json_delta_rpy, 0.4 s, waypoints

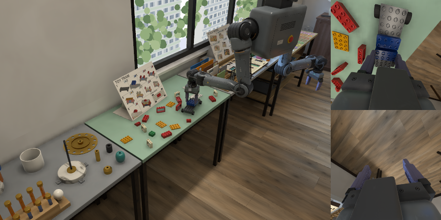R -55 -603 77, 0 0 -100, -97 26 0, 94. L 311 329 73, 0 0 -100, -87 -49 0, 57. Base. Camera -960 1433 1080, 69 -48 -54, -57 -82 0

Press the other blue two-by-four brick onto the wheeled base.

{"right": {"position": {"x": 0.2, "y": 0.0, "z": -0.1}, "rotation": {"roll": 0.2, "pitch": 0.0, "yaw": 0.3}}, "left": {"position": {"x": 0.0, "y": 0.0, "z": -2.0}, "rotation": {"roll": 0.0, "pitch": 0.0, "yaw": 0.3}, "grip": 0.50}, "base": {"forward": 0.1, "left": 0.0, "turn_left": 0.0}}
